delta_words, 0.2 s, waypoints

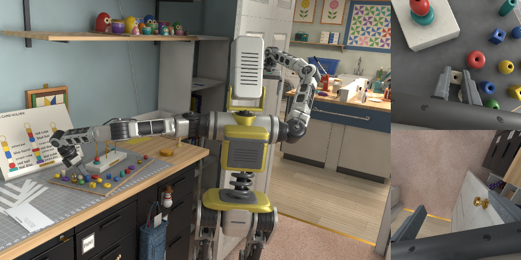R 408 325 1891, 0 100 0, -100 0 1, 110. L -460 690 1504, 42 86 29, 57 0 -82, 19. Base. Camera 719, 2 29 96, 100 -7 0

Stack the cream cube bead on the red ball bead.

L right 3 up 32 away 9 ccw 4 close 19 B500500500
